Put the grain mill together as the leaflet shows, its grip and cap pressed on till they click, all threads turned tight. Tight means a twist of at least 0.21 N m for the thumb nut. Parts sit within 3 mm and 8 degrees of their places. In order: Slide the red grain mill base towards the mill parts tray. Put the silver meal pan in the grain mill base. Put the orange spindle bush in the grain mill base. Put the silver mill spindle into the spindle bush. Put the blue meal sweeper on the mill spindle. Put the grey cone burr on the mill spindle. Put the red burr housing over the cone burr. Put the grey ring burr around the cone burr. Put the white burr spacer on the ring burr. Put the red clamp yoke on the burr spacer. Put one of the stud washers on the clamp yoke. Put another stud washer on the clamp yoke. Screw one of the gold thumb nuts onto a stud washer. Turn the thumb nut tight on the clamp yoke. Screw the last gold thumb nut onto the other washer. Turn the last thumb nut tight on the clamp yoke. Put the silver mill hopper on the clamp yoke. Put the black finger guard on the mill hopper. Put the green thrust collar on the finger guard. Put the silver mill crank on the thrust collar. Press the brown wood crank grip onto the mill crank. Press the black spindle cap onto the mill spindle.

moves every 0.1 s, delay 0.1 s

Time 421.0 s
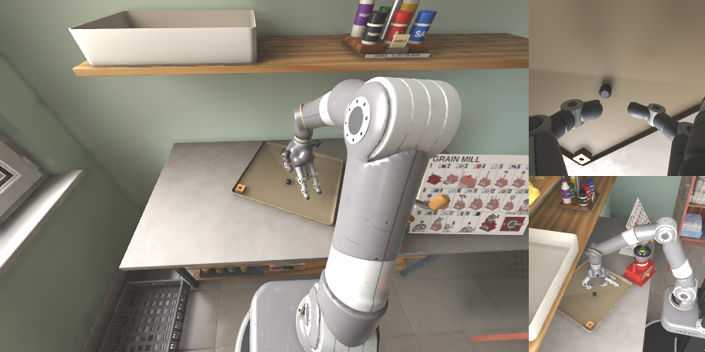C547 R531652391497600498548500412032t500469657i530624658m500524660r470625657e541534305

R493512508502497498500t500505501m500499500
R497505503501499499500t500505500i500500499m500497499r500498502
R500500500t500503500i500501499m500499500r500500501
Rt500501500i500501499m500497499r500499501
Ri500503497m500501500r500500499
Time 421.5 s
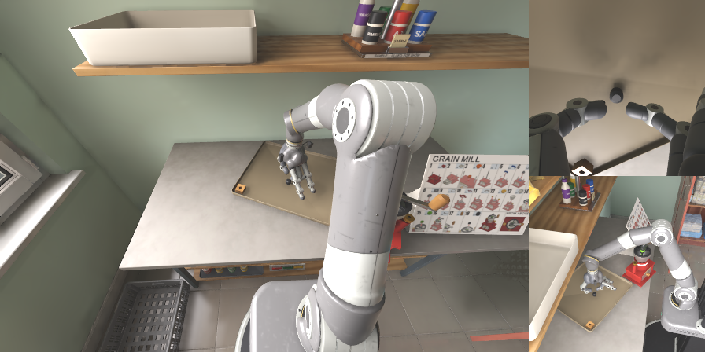C547 R528656394500600500551500414025t500474658i530621660m500522660r470625657e539537310

Ri500504496
R500501500r500504497
R500505500
R499510500r500505496
R499513500500500501500r500501499
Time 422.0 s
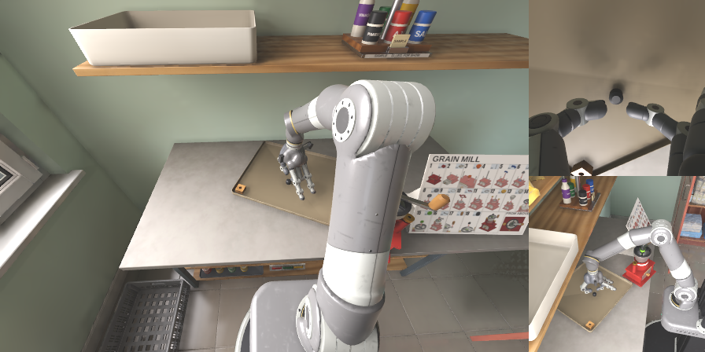C547 R528658394500600500551500414025t500474658i530621660m500523660r470624657e539537310

R500513500
R501510500
R500507501r500502498
R500504500
hold
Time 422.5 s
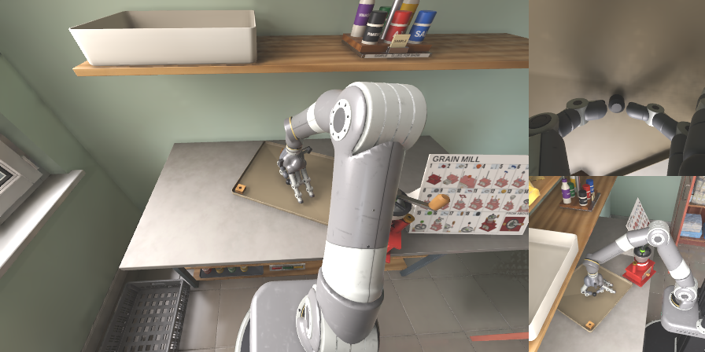C547 R528664394499600500551500414025t500474658i530621660m500523660r470622659e539539313

hold
hold
Rt500504500i500504497m500496500
Rt500505500m500495500
hold
Rt500504500m500495500
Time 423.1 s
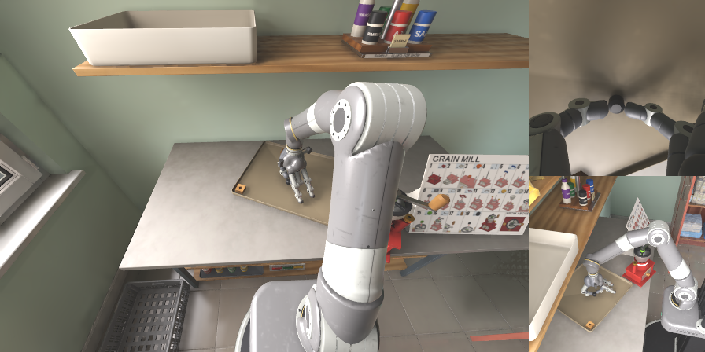C547 R528664394500600500551500414019t500478658i530624658m500520660r470622659e539539313

Rt500503500m500495500
Rt500500499m500496498r500502498
Rt500506496i500495505m500488493r500499501
Rt500511493i500493506m500481488r500495504
R500499500t500513492i500493506m500479487r500492506
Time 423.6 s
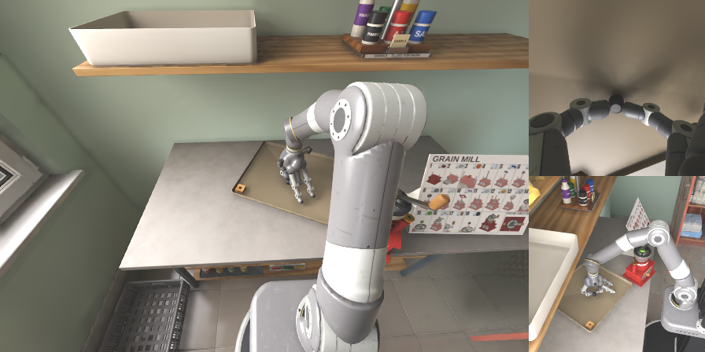C547 R528664394500600500551500414016t500478658i530623659m500518660r470621660e539539313

R499492500t500515492i500492506m500477487r500491507
R500484500500500499500i500492506r500492506
R506475496i500492506r500492505
R512469491t500515491i500492505r500494504
R521465485500501499500i500492505r500495503
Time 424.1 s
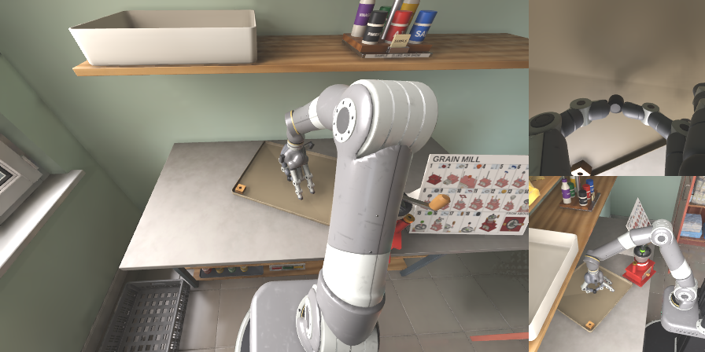C547 R529655393500600500551500414016t500478659i530611668m500517660r470608670e539536309

R527463482i500493504r500494503
R530462481500501500500i500493504r500495503
R531461481500501500500i500494503r500496502
R529460482i500495503r500496502
R526459483
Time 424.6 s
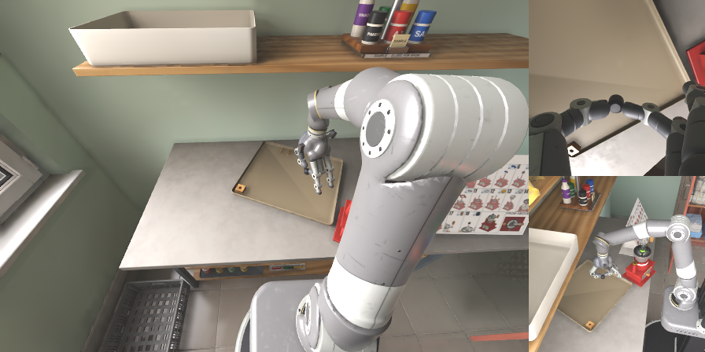C547 R544634383501600501549501413016t500478659i530600674m500517660r470602674e540529292

R526458484499501499500i500496501r500497501
R525457483i500499500r500497501
R524457482499501500500i500499500r500497501
R524459480i500498501r500497501
R523464480
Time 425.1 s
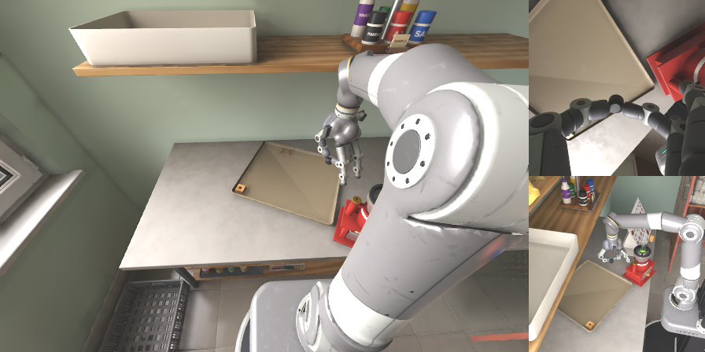C547 R558610373501600501548501412016t500478659i530597675m500517660r470596676e540525277

R521470480499501500500
R523472476
R527473470
R529476465
R530482462499501501500
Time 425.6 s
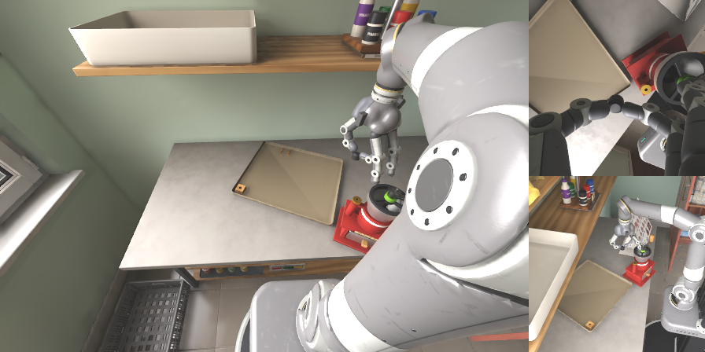C547 R572594358501600501547501412016t500478659i530595676m500517660r470595676e538524266

R531490461
R531496460
R528502463499501500500
R524508469
R516513480498501500500
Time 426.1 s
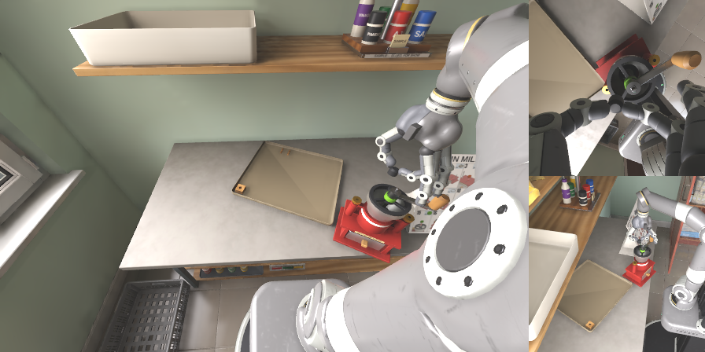C547 R588591337500600501546501411016t500478659i530595676m500517660r470595676e535524254

R509515489
R503510496499500500500
hold
hold
hold
R500501500
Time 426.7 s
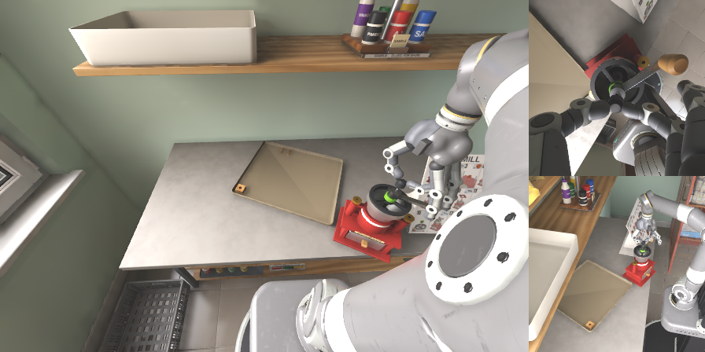C547 R592595333500600500545500411016t500478659i530595676m500517660r470595676e534524253

R501503499501501501500
R501504499502501502500e496500500
R501504498502500502500
R501504499502500501500
R500504500
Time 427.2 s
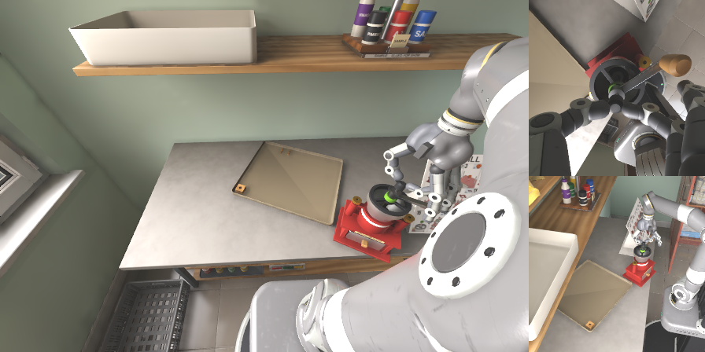C547 R592597332497600502545503411016t500478659i530595676m500517660r470595676e534524253

R500505499
R500505500
R500504500
R500504500
R500503500
